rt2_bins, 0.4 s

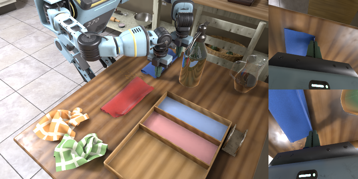R 610 -97 784, 0 -1 -100, 100 0 0, 2. L 609 119 784, 0 1 -100, 100 0 0, 2. Base. Camera 990 -780 1446, -43 56 -71, 79 61 0

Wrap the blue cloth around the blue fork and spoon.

0 129 127 128 128 128 128 222 128 128 128 128 128 128 223 128 128 128
